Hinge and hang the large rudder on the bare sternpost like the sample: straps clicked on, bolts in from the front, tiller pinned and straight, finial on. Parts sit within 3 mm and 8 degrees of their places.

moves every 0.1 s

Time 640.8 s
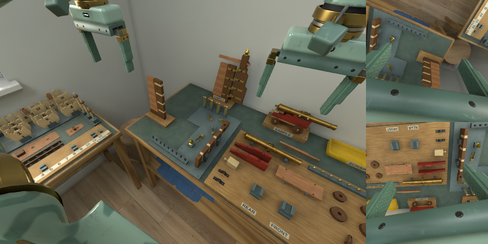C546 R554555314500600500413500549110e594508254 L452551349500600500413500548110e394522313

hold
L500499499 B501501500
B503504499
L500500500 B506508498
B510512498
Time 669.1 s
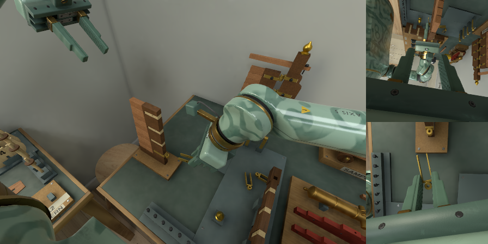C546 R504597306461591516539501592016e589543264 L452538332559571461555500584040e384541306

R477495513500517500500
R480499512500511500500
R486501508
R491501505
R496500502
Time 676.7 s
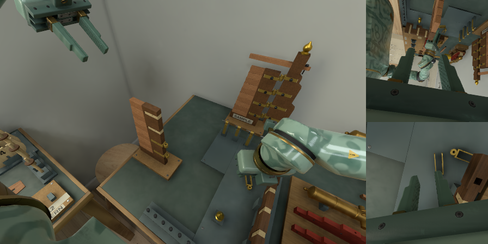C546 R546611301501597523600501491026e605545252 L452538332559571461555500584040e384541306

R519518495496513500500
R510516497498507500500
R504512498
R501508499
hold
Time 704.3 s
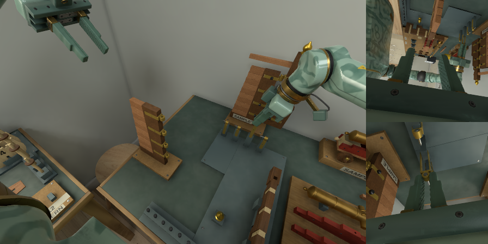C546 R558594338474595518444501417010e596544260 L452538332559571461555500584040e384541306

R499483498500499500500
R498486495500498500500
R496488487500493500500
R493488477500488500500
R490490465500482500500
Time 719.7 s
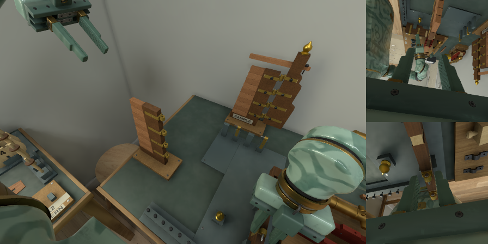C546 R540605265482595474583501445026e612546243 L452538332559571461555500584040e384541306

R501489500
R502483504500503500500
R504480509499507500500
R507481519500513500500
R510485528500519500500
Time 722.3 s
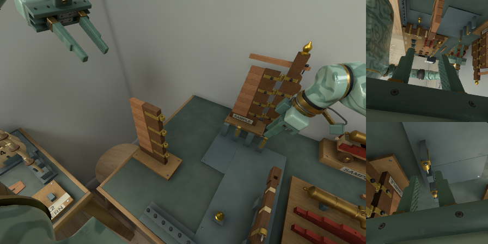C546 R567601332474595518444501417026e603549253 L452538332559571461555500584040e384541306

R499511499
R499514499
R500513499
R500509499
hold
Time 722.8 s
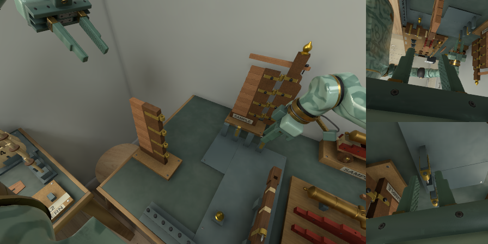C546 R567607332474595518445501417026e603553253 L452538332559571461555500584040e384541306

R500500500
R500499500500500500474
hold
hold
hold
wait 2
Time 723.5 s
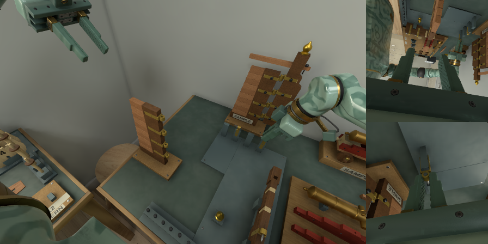C546 R567607332474595518445501417010e603553253 L452538332559571461555500584040e384541306

R500489499
R500478499
R500473499
R500474499
R499480499
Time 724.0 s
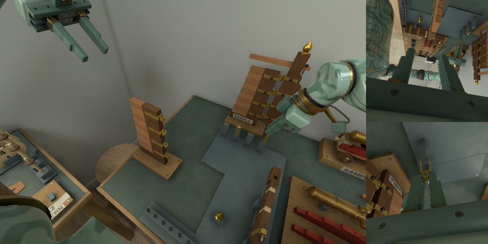C546 R567597332474595518445501417010e603548253 L452538332559571461555500584040e384541306

R498485496500497500500
R496488489500492500500
R494487482500486500500
R490489473500479500500
R487492466499473500500
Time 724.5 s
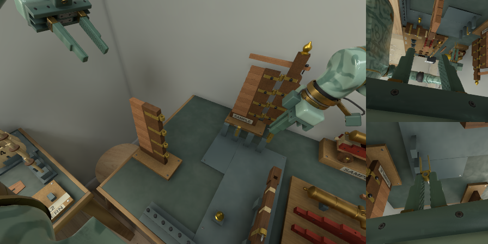C546 R564591325471595513462501408010e606544251 L452538332559571461555500584040e384541306

R486495461499469500500
R486497459499467500500
R486497459499467500500
R487497459499468500500
R486497459499468500500
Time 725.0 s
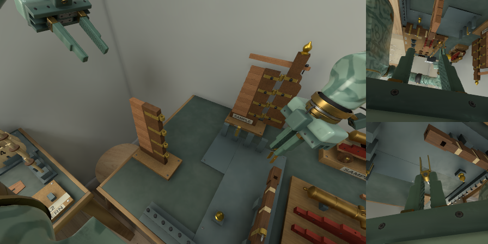C546 R557589304470595495518501402010e611540245 L452538332559571461555500584040e384541306

R487497459500467500500
R487497459500467500500
R487498460499468500500
R488500463499470500500
R490502467499473500500
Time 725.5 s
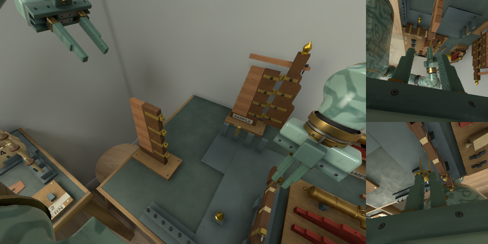C546 R550588284478595479569500427010e612536243 L452538332559571461555500584040e384541306

R493506475500480500500
R495509483500486500500
R497510491499493500500
R498508497
R500504500500500500500
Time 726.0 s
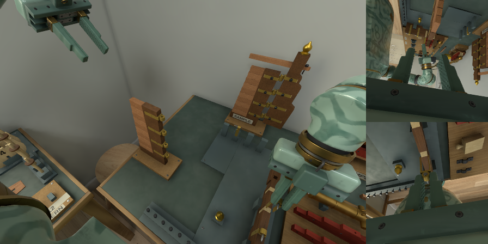C546 R548592276483595474583500444010e612537243 L452538332559571461555500584040e384541306

hold
hold
hold
R500502500500499501500
R500504500499499501500
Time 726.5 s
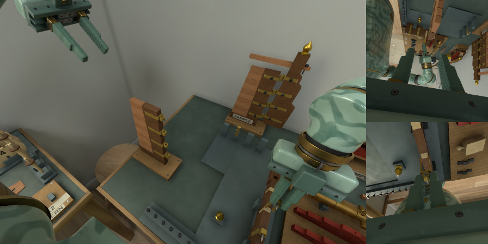C546 R548593276482595474583501445010e612537243 L452538332559571461555500584040e384541306

R500506500
R499506500
R499506499
R500505499
hold
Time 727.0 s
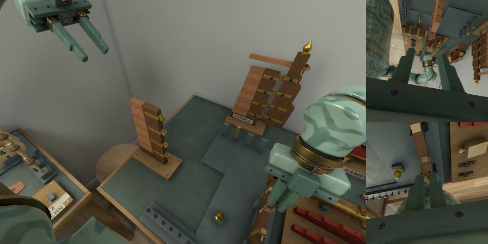C546 R548596276482595473583500445010e612539244 L452538332559571461555500584040e384541306

R500501500
hold
hold
R500505499
R500512499
R500517500
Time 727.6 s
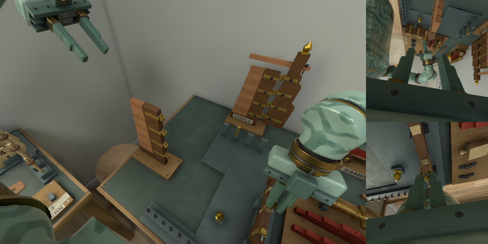C546 R548599276482595473583500445010e612541244 L452538332559571461555500584040e384541306

R500519500
R499518499
R500516499
R500512500
R500512500
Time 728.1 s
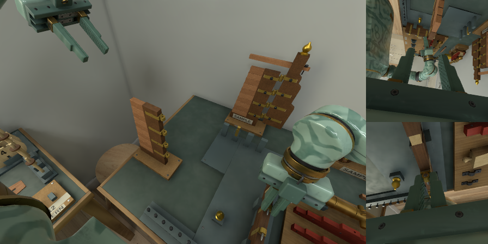C546 R548605277482595473583500445011e612545245 L452538333559571461555500584040e384541307

R500511500
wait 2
R500505500
R499501499500499500516
R499500499
R499499499500500500500
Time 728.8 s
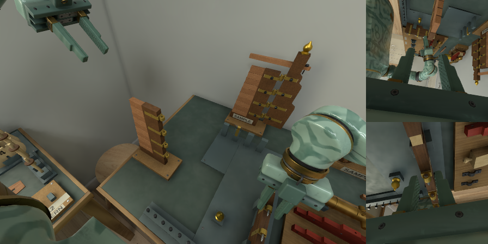C546 R548606276482595473584500446026e611545244 L452538332559571461555500584040e384541306

hold
hold
R501495500
R501489501
R500483504500503500500
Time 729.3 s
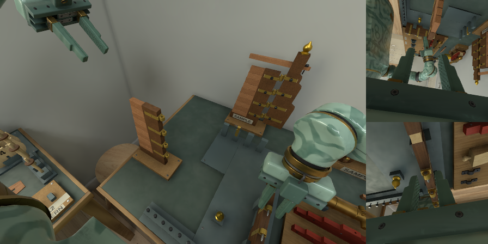C546 R548603276482595473584500445026e611543244 L452538332559571461555500584040e384541306

R499480510500507500500
R499481520500513500500
R499485528500519500500
R498491537500525500500
R498496543500530500500
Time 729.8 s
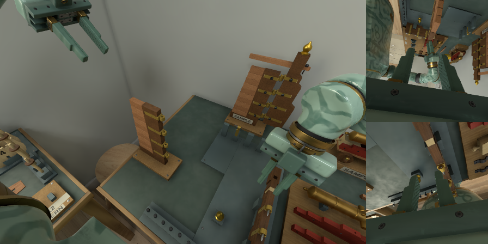C546 R547595289476595479565500424026e609541247 L452538332559571461555500584040e384541306

R499498546501531500500
R499499547501532500500
R499499547501532500500
R499499547501532500500
R500498548501532500500
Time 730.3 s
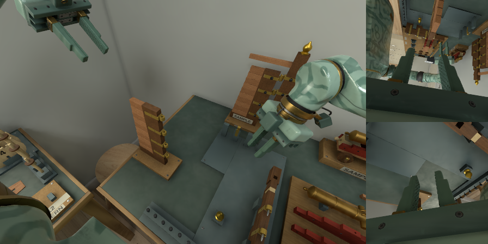C546 R547594313468595495514500401026e602544254 L452538332559571461555500584040e384541306

R500498548501531499500
R501499547501531499500
R501500546501531499500
R501503541501528500500
R501507535501523500500
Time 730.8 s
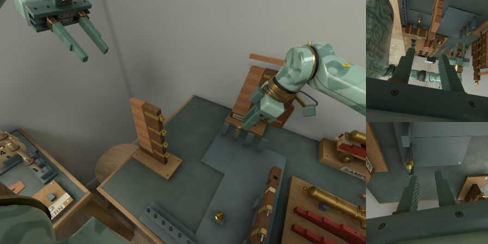C546 R548594337471595512460500408026e591546263 L452538332559571461555500584040e384541306

R500512525501517499500
R500514516501511499500
R500513507
R501510502501502500500
R500505500
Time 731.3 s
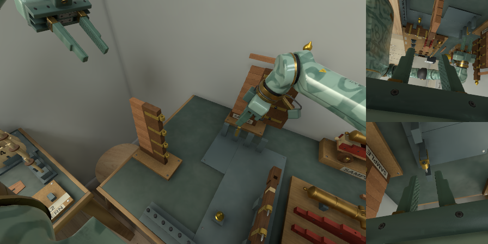C546 R548600345474595518445500417026e585549266 L452538332559571461555500584040e384541306

hold
hold
hold
R501505499
R501511499
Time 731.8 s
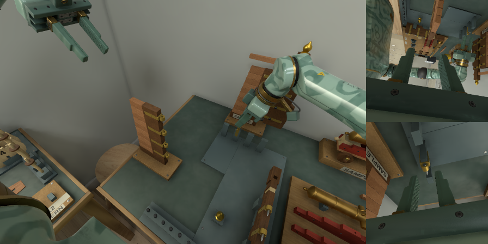C546 R548602345474595518444501417026e585550266 L452538332559571461555500584040e384541306

R501514499
R500513499
R500508500
hold
R500500499
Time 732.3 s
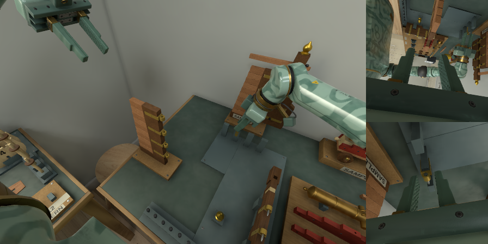C546 R548607345474595518444500417026e585553266 L452538332559571461555500584040e384541306

hold
R500500499500500499474
R500499500
R500499500500500500500
hold
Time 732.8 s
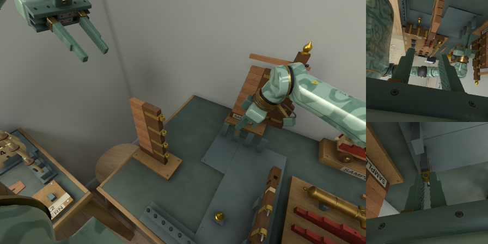C546 R548607345474595518444501417010e585553266 L452538332559571461555500584040e384541306

hold
hold
R500491499
R500482499
R499477500
R499478500
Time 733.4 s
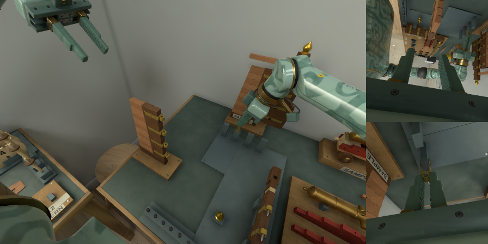C546 R548601345474595518444501417010e585550266 L452538332559571461555500584040e384541306

R500482498500499500500
R501486496500497500500
R502488489500492500500
R502487481500486500500
R502489472499478500500
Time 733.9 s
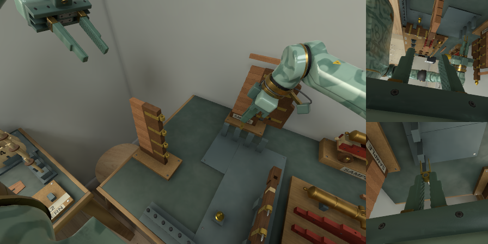C546 R549593340472595515454501411010e589545264 L452538332559571461555500584040e384541306

R504493465499473500500
R504495461499469500500
R505496459499468500500
R505497458499467500500
R505498458499467500500
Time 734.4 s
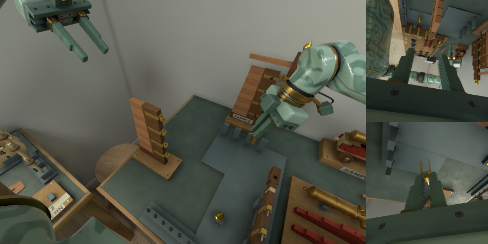C546 R551591321469595499506501400010e600542257 L452538332559571461555500584040e384541306

R506497458499467500500
R506497458499467500500
R507497458499467500500
R507498460499468500500
R507500462499470500500
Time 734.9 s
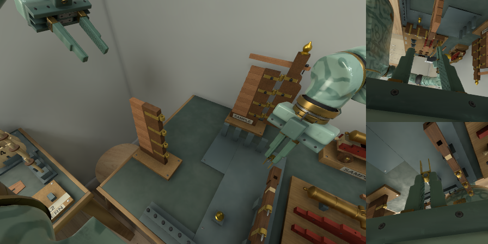C546 R554590302474595483556500417010e607537249 L452538332559571461555500584040e384541306

R506502466499473500500
R504506474500480500500
R503509483500486500500
R501510491499492500500
R500508497
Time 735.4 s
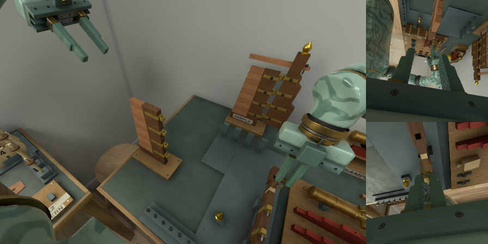C546 R556593288482595474583500444010e610536246 L452538332559571461555500584040e384541306

R500504500
hold
R500500499
hold
hold
R500501500
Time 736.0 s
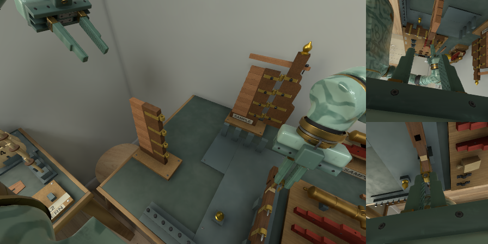C546 R556594288483595474583500445010e610537246 L452538332559571461555500584040e384541306

R499503501
R499506501
R499507500499501499500
R500507499
R500506499500500500500
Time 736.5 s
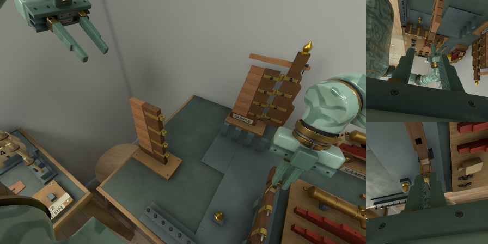C546 R556598288483595473583499444010e609538247 L452538332559571461555500584040e384541306

hold
R500501500
hold
hold
R499504500
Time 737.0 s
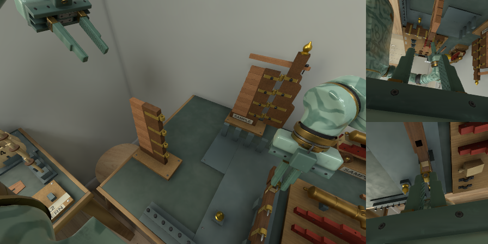C546 R556599288483595473583499444010e609539247 L452538332559571461555500584040e384541306

R499510499
R500515499
R500516499
R500515500
R500513500
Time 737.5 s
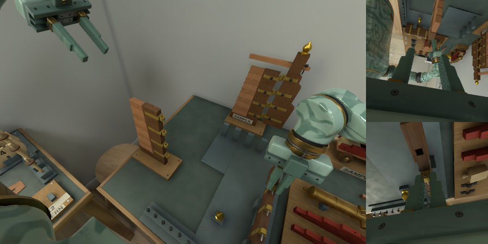C546 R556605289483595473583499444010e609543247 L452538332559571461555500584040e384541307

R500512500
R500513500
hold
hold
R500505499
R500501499500500500516
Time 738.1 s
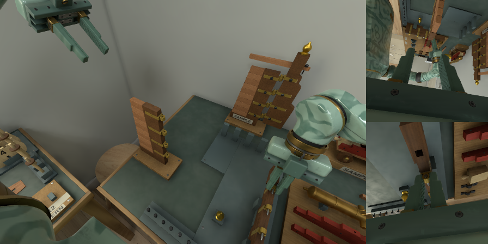C546 R556605288483595473583499444015e609543247 L452538332559571461555500584040e384541307

R499500499
R499499499
hold
R500497500
R500490500
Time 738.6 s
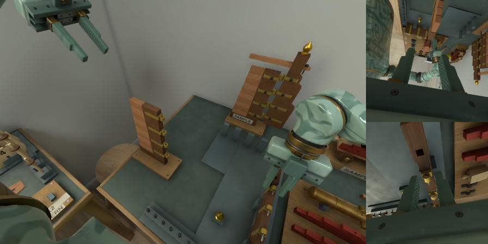C546 R555605288483595473583499444026e609543247 L452538332559571461555500584040e384541306

R500481499
R500476499
R500477499
R500486500
hold
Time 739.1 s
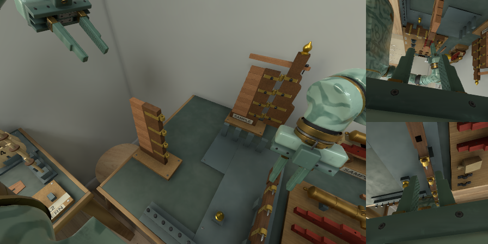C546 R556595288483595473583499444026e609537246 L452538332559571461555500584040e384541306

hold
R500500499
R501499499 L501500499
R503495499503499501500 L506502498502502502500
R507490499506498503500 L513505496503506504500
R514481498510498505500 L525509492506510508500e518497519
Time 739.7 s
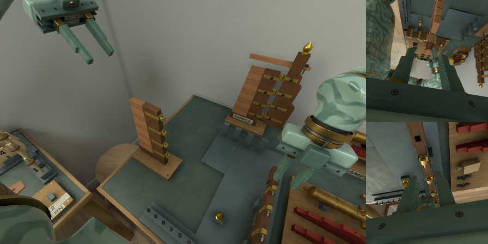C546 R557593288482596477584503445026e611536244 L455539332556573460558500581040e386541308

R519473498514497508500 L535513489509514511500
R524465497519496511500 L542516487512518513500
R527461496521496513500 L547518487514520513500
R528458496521497514500 L549518488515520513500
R528457496520498515500 L549518489516520512500
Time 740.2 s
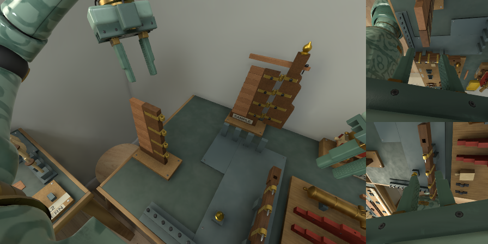C546 R571573286461592510582540459026e623535220 L479549325521592468583501556040e406538324

R528456496519499515500 L550517489518520510500
R528456496519500516500 L550517489518520508500
R527455496518501517500 L550518490517520507500
R528454495517501518500 L551519490515520505500
R528454495516502518500 L551522489510520502500
